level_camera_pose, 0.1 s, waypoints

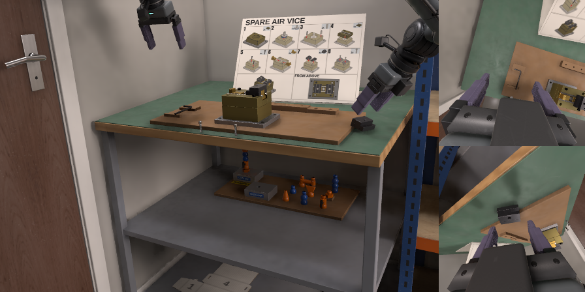R 353 277 1059, -41 80 43, -80 -9 -59, 66. L -165 119 1325, 16 93 34, 91 0 -41, 94. Base. Camera 341, -2 32 95, 100 6 0
R588569515459580543420491441066 L459530581516593534591500459094 B500500500

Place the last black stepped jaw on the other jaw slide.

R588572515459581543420491441066 B500500499
